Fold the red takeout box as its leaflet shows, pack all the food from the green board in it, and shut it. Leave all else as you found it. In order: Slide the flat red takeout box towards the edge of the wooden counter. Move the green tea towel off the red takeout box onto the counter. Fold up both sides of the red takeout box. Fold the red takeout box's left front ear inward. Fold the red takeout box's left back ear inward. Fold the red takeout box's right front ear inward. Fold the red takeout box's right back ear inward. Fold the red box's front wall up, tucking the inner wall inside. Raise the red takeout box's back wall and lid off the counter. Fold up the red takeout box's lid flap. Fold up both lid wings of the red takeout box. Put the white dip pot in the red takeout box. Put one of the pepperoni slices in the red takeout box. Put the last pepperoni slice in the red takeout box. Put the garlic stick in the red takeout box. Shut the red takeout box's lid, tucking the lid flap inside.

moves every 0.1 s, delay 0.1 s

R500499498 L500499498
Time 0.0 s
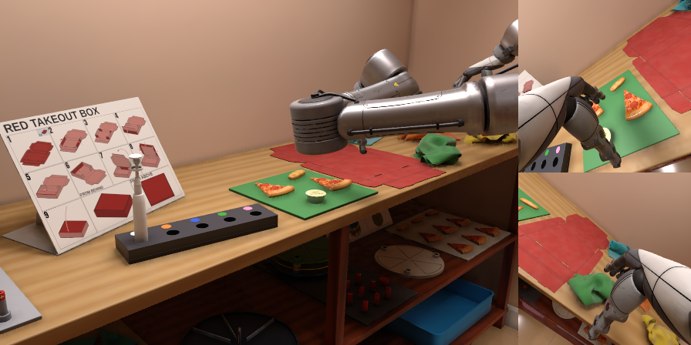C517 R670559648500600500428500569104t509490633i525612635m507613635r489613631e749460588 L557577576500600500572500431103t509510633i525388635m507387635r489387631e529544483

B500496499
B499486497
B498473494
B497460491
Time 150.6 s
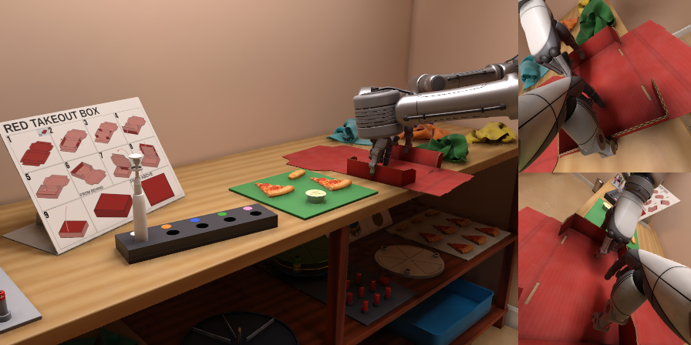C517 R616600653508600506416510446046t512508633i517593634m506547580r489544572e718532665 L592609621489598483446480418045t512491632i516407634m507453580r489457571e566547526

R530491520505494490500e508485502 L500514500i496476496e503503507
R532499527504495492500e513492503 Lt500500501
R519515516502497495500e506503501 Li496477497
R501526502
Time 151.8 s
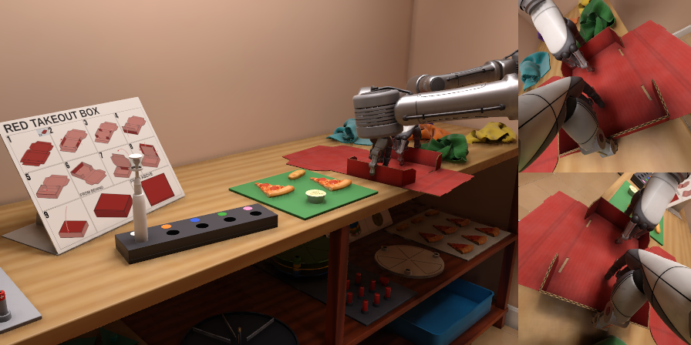C517 R626608658521597515424525441046t512508633i517593634m506547580r489544572e718533665 L591608621489598482446479418052t512492633i514394633m507453580r489457571e565546525

L492462492t499505501i500493499
Rt500501500 L498459492499498501500t498508500i502508503
Ri499501500 L504471494503493499500t498510500i502509504
L509487497506488498500t498510500i502503503
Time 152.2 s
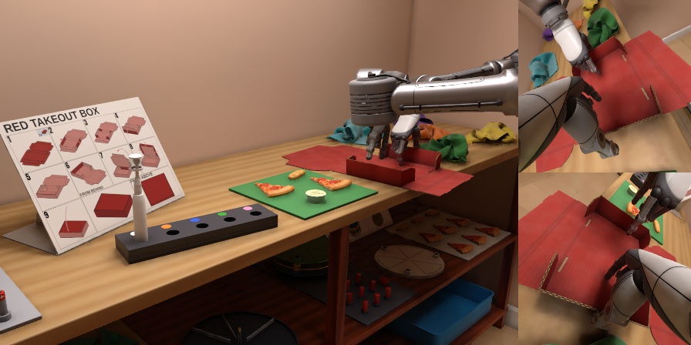C517 R626608659520597515424525441046t512508633i517593634m506547580r489544572e718533665 L590593618489598482451479416062t510500634i515391634m507453580r489457571e563538521

L511496499507486498500t498510499i501496500
R500500499 L511499499507486497500
L512498499507486497500
L513498499507486497500
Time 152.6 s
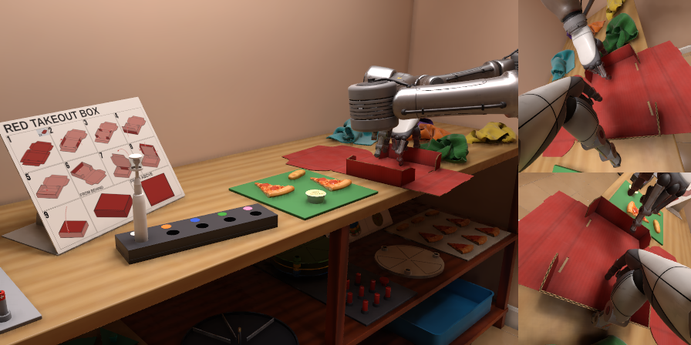C517 R626608659521597515424525441046t512508633i516594634m506547580r489544572e718533665 L595592618496599491469490405073t509510633i516387634m507453580r489457571e562542515

L513498499507486497500
Rt500500499 L512498498507487497500
L507499498505492499500
L503500499502498500500
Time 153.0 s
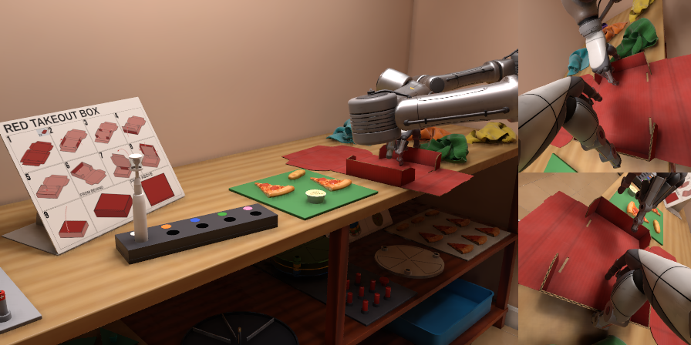C517 R626608658521597515424525441046t512508633i516594634m506547580r489544572e718533665 L599591619500600500487500401074t509510633i516387634m507453580r489457571e562547512

L501500500
hold
hold
hold
L502499498
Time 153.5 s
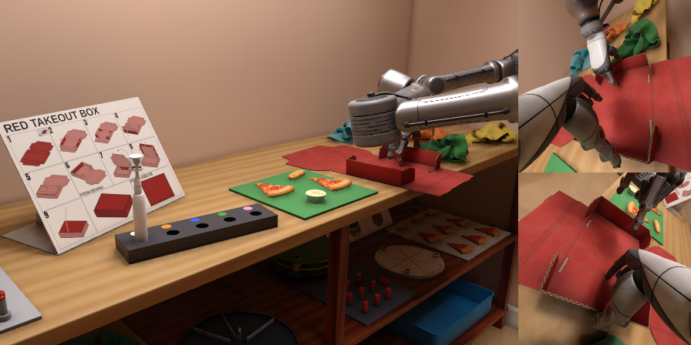C517 R626608659521597515424525441046t512508632i516594634m506547580r489544572e718533665 L599591619500600500486500401074t509510633i516387634m507453580r489457571e562547512

L502498498
hold
L501499499
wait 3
R501499500 B499499502
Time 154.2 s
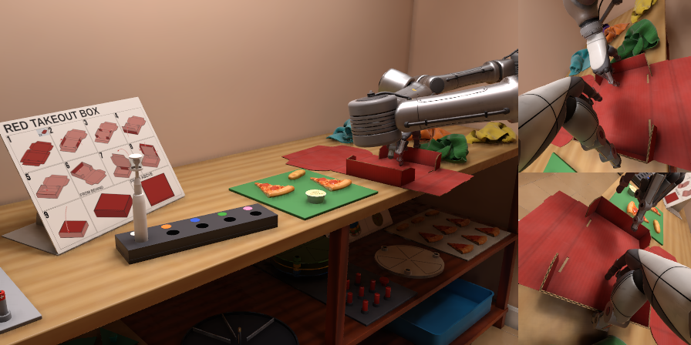C517 R626608659521597515424525441046t512508632i516594634m506547580r489544572e718533665 L599591618500600500486500401074t509510633i516387634m507453580r489457571e562547511

R501499502501501500500 B498498504
R502499503 B496496505
R502499504500502500500 B495495507
R502499506 B494494509
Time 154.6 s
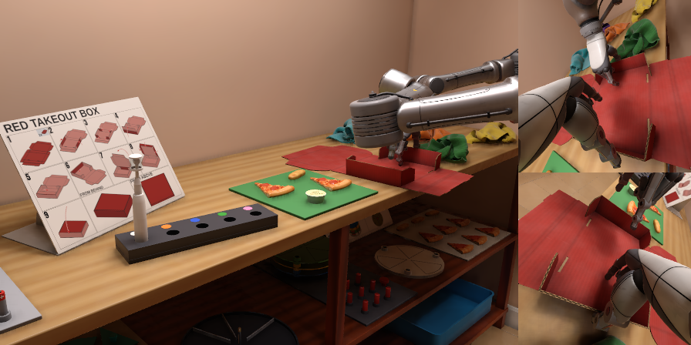C517 R626608659521597516424526441047t512508632i516594634m506547580r489544572e718533665 L600591617500600500487500401074t509510633i516387634m507453580r489457571e564547509

R502499508500502501500 B493493510
R502500509500503500500 B491492512
R503499509500503500500 B491492514
R502499509500503500500 B490491515
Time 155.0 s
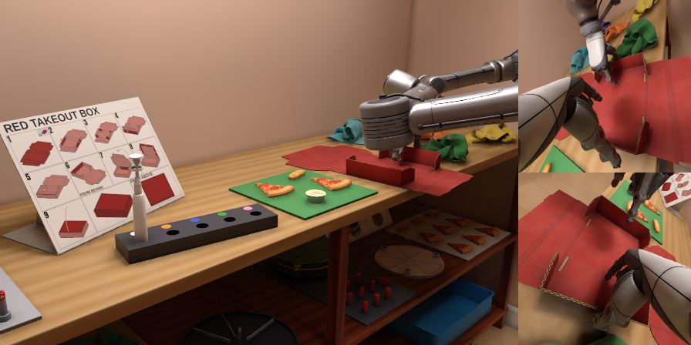C517 R626608659521597515423525441046t512508632i516594634m506547580r489544572e719533665 L601591613500600500491500400074t509510633i516387634m507453580r489457571e569547503

R502499511500503500500 B489490515
R502500511500503500500 B489489516
R503499512501504500500 B489489517
R503499512501504500500 B488489517
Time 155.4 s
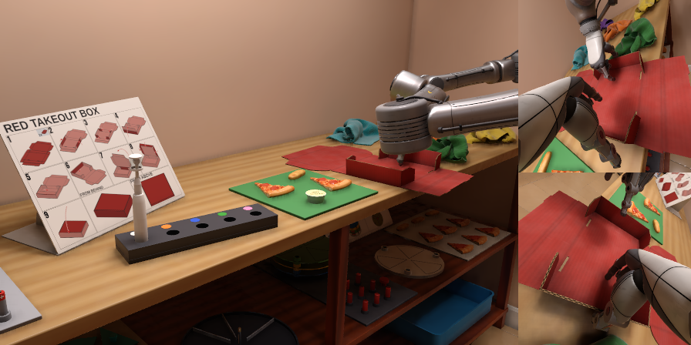C517 R626608659521597515423525441047t512508632i516594634m506547580r489544572e719533665 L603591607500600500495500400074t509510633i516387634m507453580r489457571e577547496

R502499511500503500500 B488489517
R502499511500503500500 B489489517
R502500511500503500500 B489489516
R502500511500503500500 B489489516
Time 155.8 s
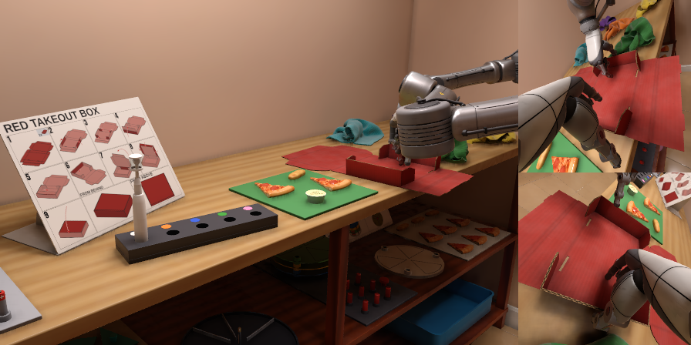C517 R626608659521597515423526441047t512508632i516594634m506547580r489544572e719534664 L605591600500600500501500400074t509510633i516387634m507453580r489457571e585547488

R503499510501503501500 B490490515
R502499509501503501500t500500501 B491491514
R501499508500503500500 B491492512
R501499507 B492493511
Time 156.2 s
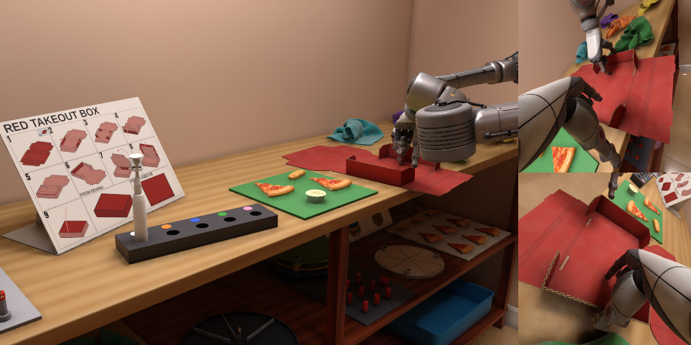C517 R626608660520597515423525441047t512508633i516594634m506547580r489544572e719534665 L608591595500600500505500400074t509510633i516387634m507453580r489457571e592547483

R502499506500502500500e497498499 B494494510
R502499504 B495495508
R501499503501501500500 B496496506
R501499502501501500500 B497497504
